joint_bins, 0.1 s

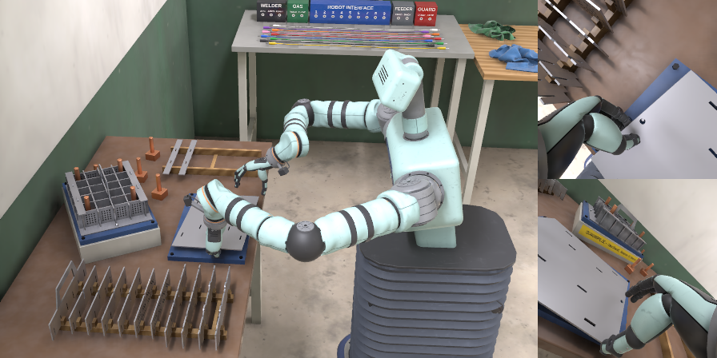R joints 83 43 -62 119 82 -128 142, 528 -62 81, 18 3 -98, 96 -22 17, 70, tips 12 -2 104, 17 81 106, 3 81 105. L joints 86 55 -66 79 125 -101 163, 600 170 39, 0 -71 -70, 0 -70 71, 1, tips 13 -33 104, 18 -49 105, 4 -46 106. Torso joints 179. Base. Camera 352 1553 1105, 6 -85 -52, -100 -8 0

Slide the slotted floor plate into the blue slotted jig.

124 128 126 130 117 133 120 222 128 128 128 128 128 128 128 128 128 128 128 128 128 128 128 128 0 128 128 128 128 128 128 128 128 128 128 128 128 128
